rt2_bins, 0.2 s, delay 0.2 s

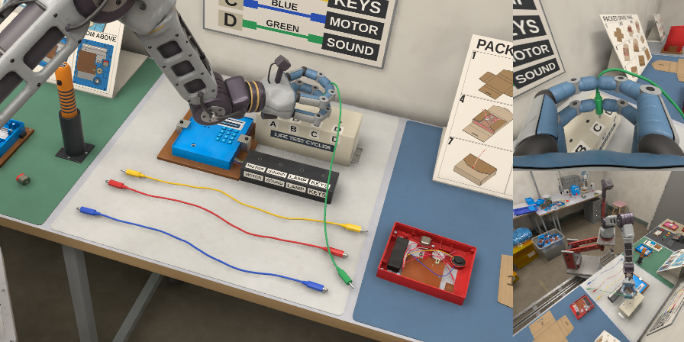R 491 -782 161, -6 -99 -13, -100 7 -6, 0, tips 18 -7 130, 18 6 130, -18 12 130, -18 -12 130. Base. Camera -468 -190 945, 68 -31 -67, -37 -93 6

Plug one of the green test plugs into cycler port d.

0 127 119 122 123 132 125 255 128 128 128 128 128 128 128 128 128 128 128 128 128 128 128
